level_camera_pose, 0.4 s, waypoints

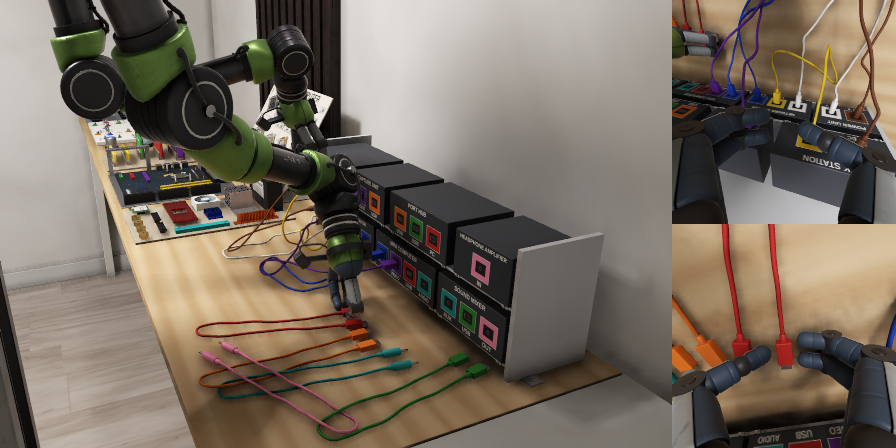R 20 525 933, 5 100 1, -24 0 97, 25, tips 0 -21 129, 12 21 130, -12 21 131. L -45 334 1186, 29 95 -13, -36 24 90, 26, tips 0 22 129, 12 -22 130, -12 -21 130. Base. Camera 1305, 0 36 93, 100 0 0
R505631483505600501476500597025t500500500i500500500m500500500 L489583547529595487464524590026t500500500i500500500m500500500 B500500500

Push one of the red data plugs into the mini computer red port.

R505632483505600502476500597016t500504501i500495500m500495500 L489584547529595487464524590026m500499500
